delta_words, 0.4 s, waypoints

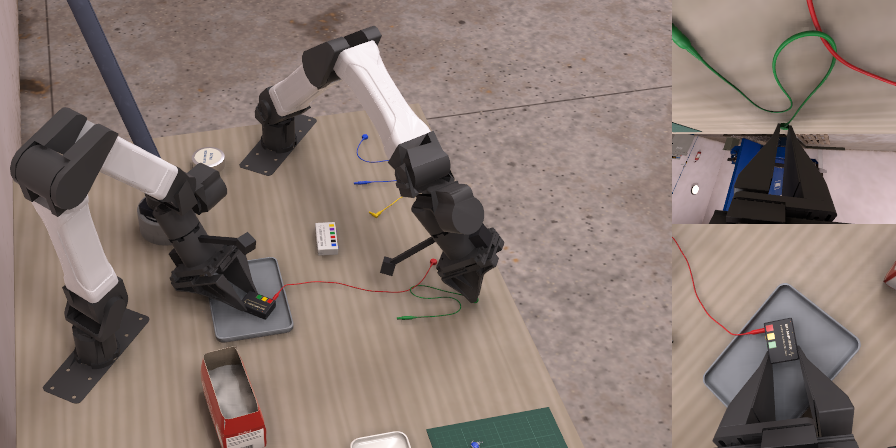R -143 1291 1278, 44 87 -23, -45 0 -89, 34. L 221 1291 1286, 59 78 -19, 33 -2 94, 11. Camera 1311, 0 66 75, 100 0 0

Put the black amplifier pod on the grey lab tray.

R right 0 close 10 L right 28 up 4 near 16 cw 14 close 1
